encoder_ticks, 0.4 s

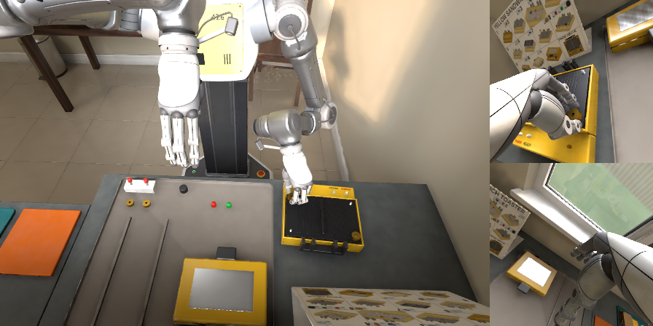R joints 106 39 -67 98 -104 94 -100, 561 38 443, 0 0 -100, 100 0 0, 104, tips 9 -10 133, 25 112 135, 7 113 135, -11 113 131. L joints -1 27 -31 137 -11 -104 60, 440 272 69, 0 0 -100, -88 -47 0, 19, tips 16 -33 134, 26 -67 136, 7 -68 136, -11 -43 71. Torso joints 723. Base. Camera 949 150 836, -64 -3 -77, -4 100 0
3259,2497,1290,3159,865,3114,908,104,9,-10,133,25,112,135,7,113,135,-11,113,131,2038,2352,1701,3609,1920,861,2736,19,16,-33,134,26,-67,136,7,-68,136,-11,-43,71,723,0,0,2048

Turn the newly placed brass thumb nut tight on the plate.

3259,2496,1290,3158,865,3115,909,104,9,-10,133,25,112,135,7,113,135,-11,113,131,2020,2410,1713,3631,2004,948,2662,3,17,-37,133,25,-65,135,7,-66,135,-11,-43,68,723,0,0,2048
